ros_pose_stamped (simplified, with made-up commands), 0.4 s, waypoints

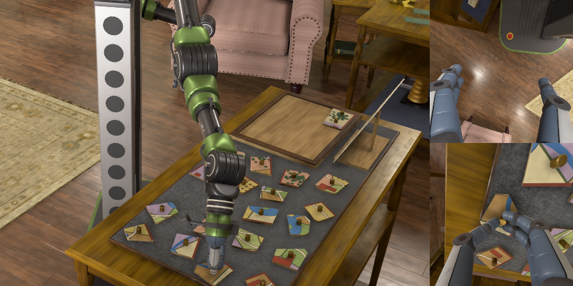R 241 -902 826, 0 0 -100, 8 100 0, 3, tips 0 -11 146, 12 10 146, -12 8 147. L 128 220 739, 16 0 -99, -99 0 -16, 126, tips 0 75 145, 12 -74 147, -12 -74 147. Base. Camera 217 -2001 1826, 0 85 -52, 100 3 6
right_pose: {position: {x: 0.2407, y: -0.9020, z: 0.8263}, orientation: {x: -0.042, y: -0.999, z: 0.000, w: 0.001}}
right_gripper: {position: 0.0035}
right_thumb: {thumb_x: 0.0000, thumb_y: -0.0112, thumb_z: 0.1456}
right_index: {index_x: 0.0115, index_y: 0.0104, index_z: 0.1464}
right_middle: {middle_x: -0.0115, middle_y: 0.0083, middle_z: 0.1467}
left_pose: {position: {x: 0.1277, y: 0.2198, z: 0.7388}, orientation: {x: -0.704, y: 0.705, z: -0.057, w: 0.057}}
left_gripper: {position: 0.1261}
left_thumb: {thumb_x: 0.0000, thumb_y: 0.0752, thumb_z: 0.1454}
left_index: {index_x: 0.0115, index_y: -0.0741, index_z: 0.1465}
left_middle: {middle_x: -0.0115, middle_y: -0.0741, middle_z: 0.1465}
base: {forward: 0.0000, left: 0.0000, turn_left: 0.000}

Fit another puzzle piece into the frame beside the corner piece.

right_pose: {position: {x: 0.2405, y: -0.8970, z: 0.8513}, orientation: {x: -0.040, y: -0.999, z: 0.000, w: 0.000}}
right_gripper: {position: 0.0000}
right_thumb: {thumb_x: 0.0000, thumb_y: -0.0074, thumb_z: 0.1447}
right_index: {index_x: 0.0115, index_y: 0.0085, index_z: 0.1463}
right_middle: {middle_x: -0.0115, middle_y: 0.0060, middle_z: 0.1465}
left_pose: {position: {x: 0.1276, y: 0.2192, z: 0.7390}, orientation: {x: -0.704, y: 0.705, z: -0.062, w: 0.063}}
base: {forward: -0.0002, left: -0.0001, turn_left: 0.000}
